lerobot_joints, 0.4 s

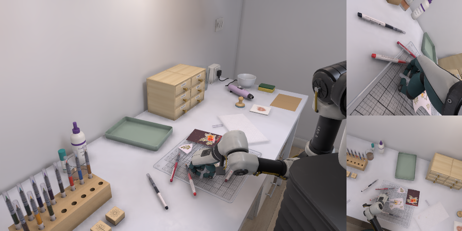R joints -9 7 126 -24 -85 30, 341 -340 2, -10 -18 -98, 83 -56 2, 2, tips 18 32 106, 19 55 107, 6 44 68, -10 40 60, -21 40 54. Torso joints 274. Camera 582 357 648, -17 -87 -47, -98 19 0
{"j1.pos": -9.4, "j2.pos": 7.0, "j3.pos": 125.8, "j4.pos": -23.8, "j5.pos": -85.1, "j6.pos": 29.6, "grip.pos": 2, "thumb_x.pos": 18.0, "thumb_y.pos": 32.3, "thumb_z.pos": 105.8, "index_x.pos": 18.8, "index_y.pos": 54.5, "index_z.pos": 107.3, "middle_x.pos": 6.3, "middle_y.pos": 43.5, "middle_z.pos": 67.8, "ring_x.pos": -9.6, "ring_y.pos": 40.2, "ring_z.pos": 59.6, "little_x.pos": -21.2, "little_y.pos": 39.8, "little_z.pos": 53.9, "t1.pos": 273.8}

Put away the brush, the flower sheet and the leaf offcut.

{"j1.pos": -7.3, "j2.pos": 8.0, "j3.pos": 128.8, "j4.pos": -22.4, "j5.pos": -90.1, "j6.pos": 28.4, "grip.pos": 0, "thumb_x.pos": 17.8, "thumb_y.pos": 31.9, "thumb_z.pos": 105.4, "index_x.pos": 19.7, "index_y.pos": 51.1, "index_z.pos": 106.3, "middle_x.pos": 6.4, "middle_y.pos": 44.0, "middle_z.pos": 64.2, "ring_x.pos": -9.6, "ring_y.pos": 41.2, "ring_z.pos": 57.1, "little_x.pos": -21.0, "little_y.pos": 40.3, "little_z.pos": 52.9, "t1.pos": 273.7}
